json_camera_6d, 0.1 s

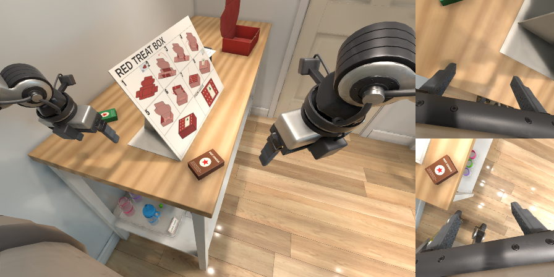R 154 25 380, -3 45 89, 95 -26 17, 90. L -304 -4 545, 9 44 90, 99 6 -13, 98. Base. Head 24 47. Camera 486, 0 -68 -73
{"right": {"position": [0.154, 0.025, 0.380], "rotation": [-0.310, -0.853, 0.421, 0.950, -0.262, 0.169], "gripper": 0.090}, "left": {"position": [-0.304, -0.004, 0.545], "rotation": [0.108, -0.898, 0.426, 0.990, 0.057, -0.132], "gripper": 0.098}, "base": [0.000, 0.000, 0.000], "head": [0.418, 0.822]}

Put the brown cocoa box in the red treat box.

{"right": {"position": [0.115, 0.025, 0.418], "rotation": [-0.374, -0.842, 0.389, 0.924, -0.302, 0.233], "gripper": 0.096}, "left": {"position": [-0.339, -0.029, 0.569], "rotation": [-0.035, -0.900, 0.433, 0.998, -0.050, -0.023], "gripper": 0.101}, "base": [0.000, 0.000, 0.000], "head": [0.417, 0.822]}
